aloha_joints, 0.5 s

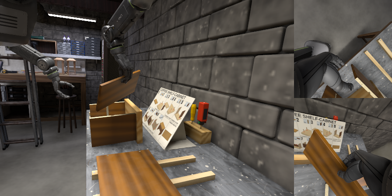R joints 104 37 -121 119 -110 74 -22, 468 -128 345, 6 41 -91, 38 -85 -35, 6, tips 14 33 103, 18 53 104, 4 51 106, -11 49 102, -23 71 92. L joints 39 81 -81 119 47 -33 -156, 419 299 231, 77 -47 -42, 36 -22 91, 56, tips 13 -5 104, 17 -73 106, 3 -74 105, -11 -74 102, -23 -75 92. Torso joints 933. Base. Camera -55 -703 406, 76 62 -19, 64 -77 5
[0.679, 1.409, -1.407, 2.085, 0.819, -0.571, -2.718, 0.69, 0.013, -0.005, 0.104, 0.017, -0.073, 0.106, 0.003, -0.074, 0.105, -0.011, -0.074, 0.102, -0.023, -0.075, 0.092, 1.818, 0.644, -2.112, 2.073, -1.911, 1.289, -0.386, 0.07, 0.014, 0.033, 0.103, 0.018, 0.053, 0.104, 0.004, 0.051, 0.106, -0.011, 0.049, 0.102, -0.023, 0.071, 0.092, 0.933, 0.000, 0.000, 0.000]

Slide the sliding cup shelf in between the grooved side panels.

[0.683, 1.416, -1.405, 2.094, 0.824, -0.574, -2.720, 0.69, 0.013, -0.005, 0.104, 0.017, -0.073, 0.106, 0.003, -0.074, 0.105, -0.011, -0.074, 0.102, -0.023, -0.076, 0.092, 1.849, 0.229, -2.154, 1.898, -1.951, 1.330, -0.612, 0.00, 0.011, 0.059, 0.088, 0.017, 0.043, 0.101, 0.004, 0.039, 0.100, -0.010, 0.046, 0.101, -0.023, 0.071, 0.092, 0.930, 0.000, 0.000, 0.000]
